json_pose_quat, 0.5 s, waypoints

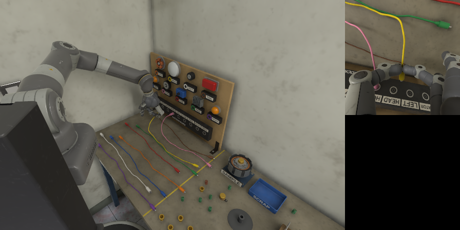R 636 -289 91, 11 -17 -98, 66 75 -6, 0, tips 0 -13 158, 30 97 176, 0 10 160, -30 95 176. Base. Camera -367 -329 798, 82 -6 -58, -7 -100 0
{"arm": {"position": [0.636, -0.289, 0.091], "rotation": [0.080, 0.350, 0.931, -0.062], "gripper": 0.000, "thumb": [0.000, -0.013, 0.158], "index": [0.030, 0.097, 0.176], "middle": [0.000, 0.010, 0.160], "ring": [-0.030, 0.095, 0.176]}, "base": [0.000, 0.000, 0.000]}

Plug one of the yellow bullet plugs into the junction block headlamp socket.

{"arm": {"position": [0.661, -0.331, 0.087], "rotation": [0.073, 0.399, 0.911, -0.074], "thumb": [0.000, -0.006, 0.154], "index": [0.030, 0.096, 0.176], "middle": [0.000, 0.001, 0.155]}, "base": [0.001, 0.000, -0.001]}
